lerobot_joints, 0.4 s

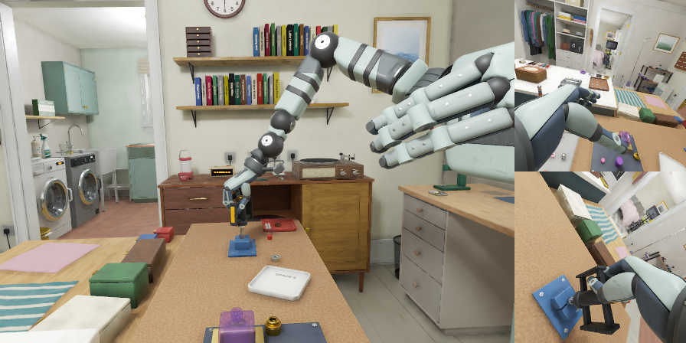R joints 134 38 -9 105 -8 9 -44, 511 -375 111, 3 -1 -100, 100 8 3, 0, tips 27 41 98, 17 37 101, 4 40 101, -9 36 44. L joints 130 103 68 143 39 6 -9, 418 223 330, 29 -83 -48, -95 -30 -4, 81, tips 13 10 103, 18 -89 104, 3 -89 105, -11 -90 102. Torso joints 781. Base. Camera 593 449 338, -17 -98 -14, -99 17 -2
{"right_j1.pos": 134.3, "right_j2.pos": 38.1, "right_j3.pos": -9.2, "right_j4.pos": 105.5, "right_j5.pos": -7.6, "right_j6.pos": 9.2, "right_j7.pos": -44.1, "right_grip.pos": 0, "right_thumb_x.pos": 27.2, "right_thumb_y.pos": 41.3, "right_thumb_z.pos": 97.6, "right_index_x.pos": 17.2, "right_index_y.pos": 37.4, "right_index_z.pos": 101.2, "right_middle_x.pos": 4.3, "right_middle_y.pos": 39.8, "right_middle_z.pos": 100.5, "right_ring_x.pos": -9.3, "right_ring_y.pos": 35.8, "right_ring_z.pos": 43.6, "left_j1.pos": 130.0, "left_j2.pos": 102.6, "left_j3.pos": 67.8, "left_j4.pos": 143.2, "left_j5.pos": 39.3, "left_j6.pos": 6.3, "left_j7.pos": -8.5, "left_grip.pos": 100, "left_thumb_x.pos": 12.6, "left_thumb_y.pos": 10.3, "left_thumb_z.pos": 103.3, "left_index_x.pos": 17.8, "left_index_y.pos": -89.0, "left_index_z.pos": 104.3, "left_middle_x.pos": 3.4, "left_middle_y.pos": -89.5, "left_middle_z.pos": 105.3, "left_ring_x.pos": -10.6, "left_ring_y.pos": -90.1, "left_ring_z.pos": 102.1, "t1.pos": 780.8, "forward.pos": 0.0, "left.pos": 0.0, "turn_left.pos": 0.0}

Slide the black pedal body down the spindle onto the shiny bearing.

{"right_j1.pos": 133.4, "right_j2.pos": 38.9, "right_j3.pos": -9.4, "right_j4.pos": 105.4, "right_j5.pos": -7.9, "right_j6.pos": 8.9, "right_j7.pos": -44.3, "right_grip.pos": 0, "right_thumb_x.pos": 19.8, "right_thumb_y.pos": 65.5, "right_thumb_z.pos": 82.0, "right_index_x.pos": 15.7, "right_index_y.pos": 26.1, "right_index_z.pos": 94.6, "right_middle_x.pos": 4.1, "right_middle_y.pos": 28.8, "right_middle_z.pos": 93.6, "right_ring_x.pos": -8.2, "right_ring_y.pos": 35.8, "right_ring_z.pos": 46.9, "left_j1.pos": 130.1, "left_j2.pos": 102.3, "left_j3.pos": 68.0, "left_j4.pos": 143.3, "left_j5.pos": 39.4, "left_j6.pos": 6.4, "left_j7.pos": -8.2, "left_grip.pos": 100, "left_thumb_x.pos": 12.6, "left_thumb_y.pos": 10.3, "left_thumb_z.pos": 103.3, "left_index_x.pos": 17.8, "left_index_y.pos": -89.0, "left_index_z.pos": 104.3, "left_middle_x.pos": 3.4, "left_middle_y.pos": -89.5, "left_middle_z.pos": 105.3, "left_ring_x.pos": -10.6, "left_ring_y.pos": -90.1, "left_ring_z.pos": 102.1, "t1.pos": 779.8, "forward.pos": 0.0, "left.pos": -0.1, "turn_left.pos": 0.0}
